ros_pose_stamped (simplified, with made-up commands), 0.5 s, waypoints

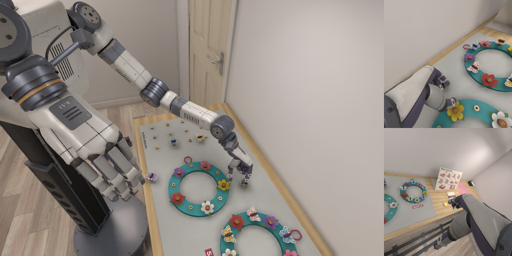R 450 -221 506, 0 0 -100, 98 -21 0, 96, tips 15 -12 123, 21 106 124, 4 106 125, -13 107 122, -28 104 102. L 673 120 84, -6 -41 -91, -96 -23 17, 22, tips 15 -21 125, 16 -72 126, 6 -44 74, -10 -40 66, -21 -39 59. Base. Camera 649 -390 800, -22 70 -68, 95 30 0
right_pose: {position: {x: 0.4502, y: -0.2208, z: 0.5058}, orientation: {x: -0.779, y: -0.627, z: 0.000, w: 0.000}}
right_gripper: {position: 0.0960}
right_thumb: {thumb_x: 0.0149, thumb_y: -0.0120, thumb_z: 0.1231}
right_index: {index_x: 0.0211, index_y: 0.1057, index_z: 0.1242}
right_middle: {middle_x: 0.0039, middle_y: 0.1063, middle_z: 0.1253}
right_ring: {ring_x: -0.0125, ring_y: 0.1067, ring_z: 0.1216}
right_little: {little_x: -0.0281, little_y: 0.1044, little_z: 0.1022}
left_pose: {position: {x: 0.6732, y: 0.1199, z: 0.0842}, orientation: {x: 0.779, y: -0.591, z: 0.102, w: 0.185}}
left_gripper: {position: 0.0224}
left_thumb: {thumb_x: 0.0149, thumb_y: -0.0208, thumb_z: 0.1247}
left_index: {index_x: 0.0155, index_y: -0.0724, index_z: 0.1258}
left_middle: {middle_x: 0.0061, middle_y: -0.0439, middle_z: 0.0745}
left_ring: {ring_x: -0.0102, ring_y: -0.0399, ring_z: 0.0660}
left_little: {little_x: -0.0211, little_y: -0.0390, little_z: 0.0592}
base: {forward: 0.0000, left: 0.0000, turn_left: 0.000}

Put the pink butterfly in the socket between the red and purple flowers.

right_pose: {position: {x: 0.4504, y: -0.2206, z: 0.5056}, orientation: {x: -0.779, y: -0.627, z: 0.000, w: 0.000}}
left_pose: {position: {x: 0.7010, y: 0.1717, z: 0.0684}, orientation: {x: 0.781, y: -0.554, z: 0.145, w: 0.248}}
left_thumb: {thumb_x: 0.0156, thumb_y: -0.0201, thumb_z: 0.1249}
left_index: {index_x: 0.0154, index_y: -0.0725, index_z: 0.1257}
left_middle: {middle_x: 0.0060, middle_y: -0.0439, middle_z: 0.0745}
left_ring: {ring_x: -0.0103, ring_y: -0.0398, ring_z: 0.0659}
left_little: {little_x: -0.0214, little_y: -0.0392, little_z: 0.0589}
base: {forward: 0.0000, left: -0.0001, turn_left: 0.000}
